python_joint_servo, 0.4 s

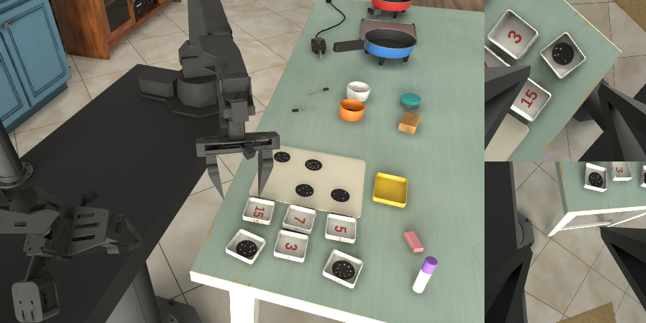R joints 61 -21 135 -1 30 139, 230 -173 153, 30 50 -81, 91 11 40, 66. L joints 55 20 89 3 48 172, 350 35 118, 19 -35 -92, -88 -47 0, 66. Camera 535 -461 635, -26 72 -64, 94 34 0
right.servo_j([1.057, -0.362, 2.355, -0.023, 0.525, 2.424])
right.gripper.move(0.066)
left.servo_j([0.966, 0.346, 1.555, 0.056, 0.832, 2.998])
left.gripper.move(0.066)

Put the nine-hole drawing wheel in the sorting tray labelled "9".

left.servo_j([0.966, 0.268, 1.599, 0.052, 0.864, 3.004])
